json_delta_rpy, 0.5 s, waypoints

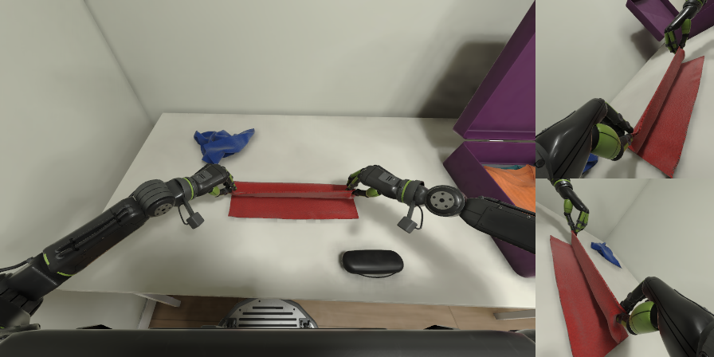R 449 -255 82, 33 28 -90, 66 61 43, 0, tips 15 38 125, 21 50 126, 7 50 126, -13 47 122, -28 49 109. L 454 114 81, 31 -29 -91, -68 60 -42, 0, tips 17 -40 122, 22 -53 127, 5 -39 121, -12 -47 122, -28 -49 110. Base. Head 0 52. Camera 97 -1 586, 62 0 -79, 0 -100 0

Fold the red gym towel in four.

{"right": {"position": {"x": -41.1, "y": 1.8, "z": -35.6}, "rotation": {"roll": 0.7, "pitch": -0.3, "yaw": 0.3}, "thumb": {"thumb_x": 5.0, "thumb_y": 40.0, "thumb_z": -22.5}, "index": {"index_x": -3.0, "index_y": -22.8, "index_z": -11.8}, "middle": {"middle_x": -2.6, "middle_y": -12.8, "middle_z": -7.3}, "little": {"little_x": 0.2, "little_y": 0.8, "little_z": -0.1}}, "left": {"position": {"x": -39.0, "y": 1.0, "z": -36.4}, "rotation": {"roll": -0.5, "pitch": -0.6, "yaw": 0.0}, "thumb": {"thumb_x": 3.7, "thumb_y": -28.0, "thumb_z": -15.5}, "index": {"index_x": -4.3, "index_y": 26.8, "index_z": -13.5}, "middle": {"middle_x": 0.2, "middle_y": 2.8, "middle_z": -1.2}, "ring": {"ring_x": 0.0, "ring_y": -0.8, "ring_z": 0.0}, "little": {"little_x": 0.1, "little_y": -0.4, "little_z": 0.0}}, "base": {"forward": -0.1, "left": 0.2, "turn_left": 0.0}, "head": {"pan": -0.1, "tilt": 0.1}}
